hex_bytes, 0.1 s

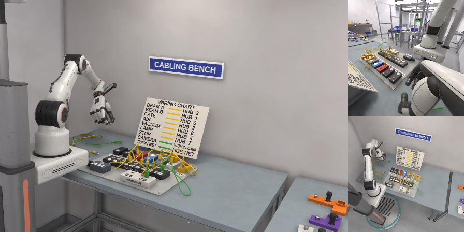R -350 531 1997, 50 86 -9, -17 0 -99, 12, tips 25 43 155, 25 91 156, 9 62 105, -14 57 94, -30 55 84. Base. Camera 671, 1 22 97, 100 -6 0

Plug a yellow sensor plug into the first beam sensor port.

7CF8097E97EB7FB843E117FA7CC8007FB83A804800800800800800800800800800800800800
